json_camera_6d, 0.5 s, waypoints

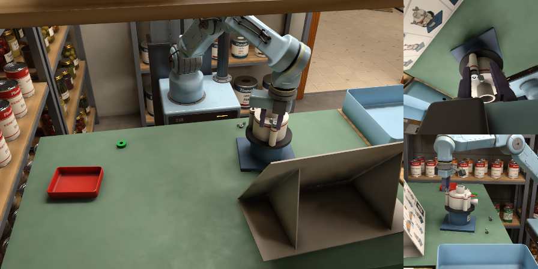R 198 -27 948, -2 80 61, -97 -17 19, 32. Base. Camera 721, 1 -79 -61
{"arm": {"position": [0.198, -0.027, 0.948], "rotation": [-0.254, 0.582, -0.773, -0.967, -0.169, 0.190], "gripper": 0.032}, "base": [0.000, 0.000, 0.000]}

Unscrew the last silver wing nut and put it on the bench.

{"arm": {"position": [0.180, -0.042, 0.969], "rotation": [-0.252, 0.586, -0.770, -0.968, -0.164, 0.192], "gripper": 0.032}, "base": [0.000, 0.000, 0.000]}
